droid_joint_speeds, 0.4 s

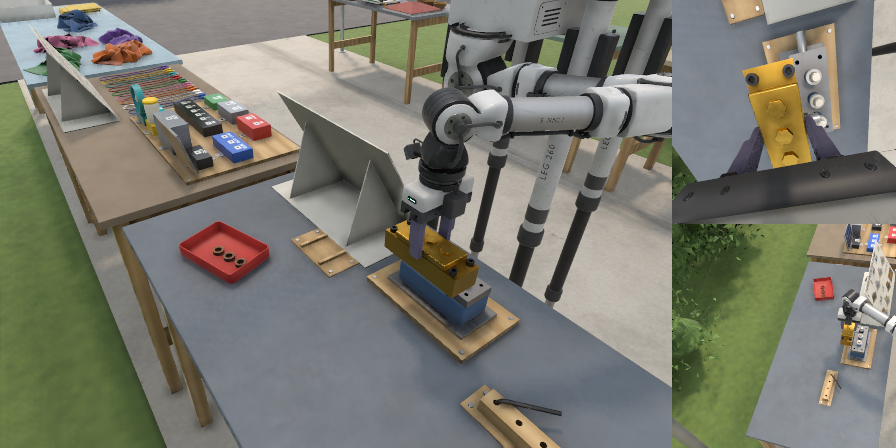R joints -97 98 83 126 80 91 61, 561 211 179, 0 0 -100, -100 0 0, 56. Torso joints 679. Base. Camera 1037 599 639, -48 -66 -58, -81 58 0

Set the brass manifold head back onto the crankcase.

[-0.34, 0.00, -0.14, 0.33, -0.10, 0.04, 0.00, 0.58, 0.000, 0.000, 0.000, 0.000]
